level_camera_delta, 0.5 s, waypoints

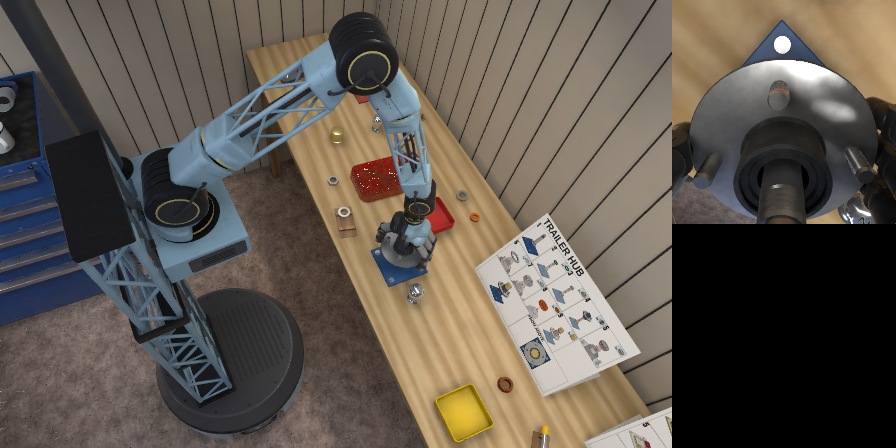R 249 1273 719, -1 100 0, 89 1 -45, 130, tips 0 -79 175, 30 67 178, 0 75 178, -30 69 179. Base. Camera 2212, 3 85 53, 100 -3 0

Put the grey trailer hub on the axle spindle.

R500502501500501500522t500489502i500557478m500516501r500554480 B500500500
